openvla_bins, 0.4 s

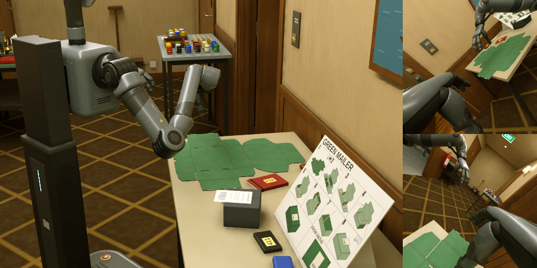R -16 -107 2029, -4 85 53, -27 -52 81, 96, tips 17 -13 122, 29 106 123, 6 107 125, -18 107 121. L -290 -204 2284, 22 93 31, -94 13 30, 96, tips 17 13 122, 29 -106 123, 6 -107 125, -18 -107 121. Base. Camera 1605, -2 -93 -36

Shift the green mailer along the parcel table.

128 128 128 128 130 129 255 128 128 128 128 128 128 128 128 128 128 128 128 128 128 128 128 128 128 255 128 128 128 128 128 128 128 128 128 128 128 128 127 128 78
